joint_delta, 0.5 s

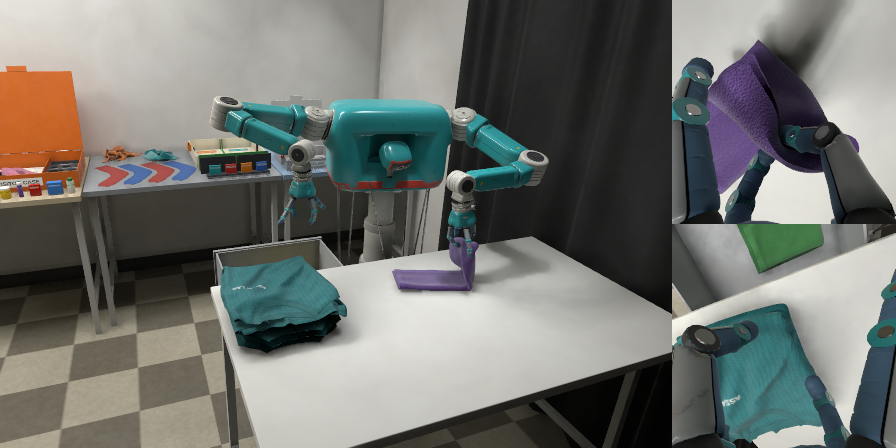R joints 71 91 -80 137 88 -73 24, 308 -338 1020, 0 0 -100, 79 61 0, 60, tips 0 -36 123, 95 0 110, 0 37 123, -93 0 111. L joints 62 42 -70 110 69 -97 -17, 392 180 941, 0 16 -99, 9 98 16, 3, tips 0 3 120, 75 0 122, 0 -13 119, -76 0 122. Torso joints 536. Base. Camera 1773 -472 1615, -91 15 -39, 15 99 3

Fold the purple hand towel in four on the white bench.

R500501500500500500499501t500500500i503500498m500500500r497500497 L537391461439488463558497t500483487i500500500m500523484r500500500 B500500500
